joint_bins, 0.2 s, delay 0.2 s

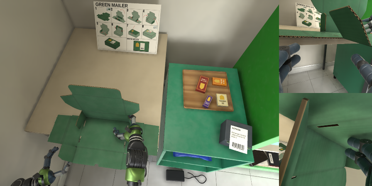R joints -2 3 93 20 -23 -145, 660 -100 35, 54 63 -56, -83 49 -25, 77, tips 0 -50 146, 12 46 144, -12 43 147. L joints 30 -10 72 91 -98 -31, 472 190 -25, 89 -44 11, -44 -90 0, 93, tips 0 57 146, 12 -54 147, -12 -54 147. Torso joints 511. Base. Camera 391 -256 859, 49 9 -87, 12 -99 -4

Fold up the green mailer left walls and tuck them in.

128 128 128 127 127 129 113 128 126 128 128 130 128 128 129 128 128 128 128 128 128 128 186 128 128 128 128 128 128 128 128 128 128 128 128 128
